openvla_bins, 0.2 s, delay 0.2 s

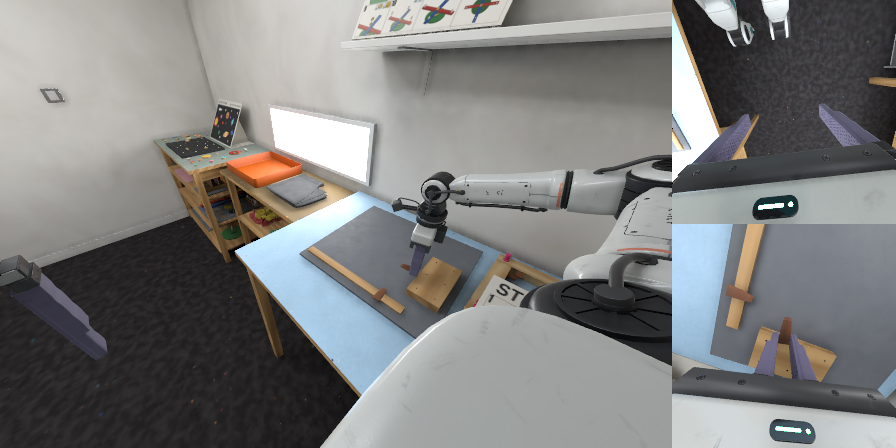R 232 129 656, 0 82 58, 51 -50 70, 21. L -331 170 222, 0 82 57, -71 41 -58, 128. Base. Head -45 35. Camera 1354, 0 -82 -57

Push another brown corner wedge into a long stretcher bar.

162 134 116 127 87 100 0 128 128 128 128 128 128 255 128 128 128 128 128
